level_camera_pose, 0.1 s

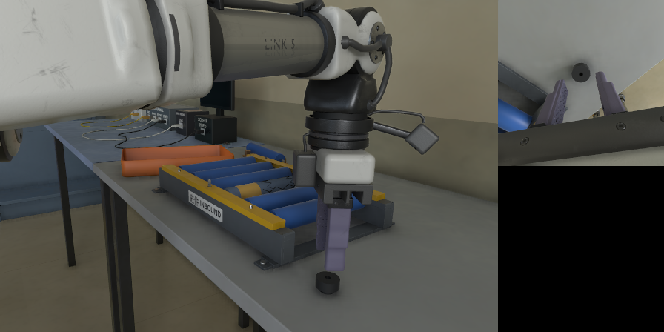R 96 190 384, 0 100 -1, 0 -1 -100, 39. Base. Camera 1043, 0 24 97, 100 -2 0
R524548346500600499500499400039 B500500500

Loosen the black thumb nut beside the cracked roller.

R524541346500600499485499401039
